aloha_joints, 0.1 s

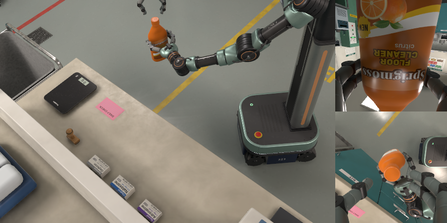R joints 81 -17 26 -3 -107 -167, 682 -60 266, 0 0 -100, -100 -4 0, 61, tips 0 -40 146, 12 39 147, -12 39 147. L joints 35 -8 39 -87 60 -18, 675 -55 100, 43 -90 0, 90 43 -1, 90, tips 0 58 146, 12 -49 147, -12 -49 147. Torso joints 769. Camera 562 1378 1378, 5 -60 -80, -99 4 -10
[0.611, -0.139, 0.683, -1.524, 1.040, -0.312, 0.71, 0.000, 0.058, 0.146, 0.012, -0.049, 0.147, -0.012, -0.049, 0.147, 1.407, -0.292, 0.460, -0.050, -1.869, -2.909, 0.49, 0.000, -0.040, 0.146, 0.012, 0.039, 0.147, -0.012, 0.039, 0.147, 0.769]

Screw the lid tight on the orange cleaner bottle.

[0.605, -0.140, 0.696, -1.528, 1.040, -0.305, 0.60, 0.000, 0.032, 0.146, 0.012, -0.030, 0.146, -0.012, -0.029, 0.146, 1.381, -0.297, 0.496, -0.062, -1.878, -2.914, 0.48, 0.000, -0.039, 0.146, 0.012, 0.038, 0.147, -0.012, 0.038, 0.147, 0.769]
